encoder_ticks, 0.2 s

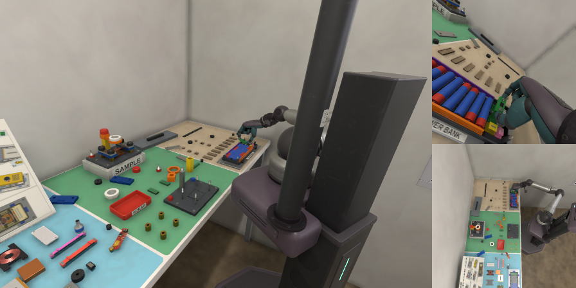R joints 93 94 89 104 -71 42 -30, 519 -192 46, 23 13 -96, 84 48 26, 21, tips 15 22 124, 16 71 125, 7 45 63, -10 42 56, -22 42 51. Torso joints 625. Base. Camera -301 518 487, 77 -50 -41, -52 -85 6
3110,3119,3064,3227,1242,2527,1704,21,15,22,124,16,71,125,7,45,63,-10,42,56,-22,42,51,625,0,0,2048

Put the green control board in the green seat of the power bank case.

3113,3126,3059,3232,1223,2519,1714,5,16,31,123,16,62,124,7,45,63,-10,41,57,-21,41,51,624,0,0,2048
